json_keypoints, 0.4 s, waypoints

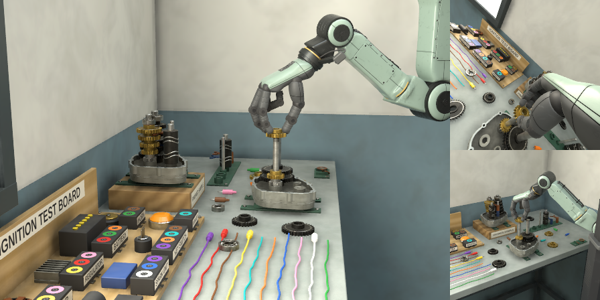R 324 343 200, 4 4 -100, 74 67 6, 26, tips 19 36 147, 30 77 149, 8 84 149, -14 51 68. Base. Camera -442 1618 457, 57 -79 -21, -81 -58 0
{"arm": {"points": [318.9, 337.9, 320.3, 307.0, 328.0, 199.1, 340.9, 358.3, 201.9], "thumb": [18.6, 36.0, 146.6], "index": [30.0, 76.9, 148.6], "middle": [8.1, 84.4, 149.4], "ring": [-13.6, 51.4, 67.5]}, "base": [0.0, 0.0, 0.000]}

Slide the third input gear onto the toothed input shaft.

{"arm": {"points": [318.4, 338.1, 311.9, 312.1, 332.9, 191.2, 334.9, 353.4, 193.1], "thumb": [24.5, 73.3, 129.3], "index": [27.9, 60.7, 142.2], "middle": [6.9, 63.6, 140.2], "ring": [-13.6, 51.0, 67.7]}, "base": [0.3, 0.0, 0.000]}
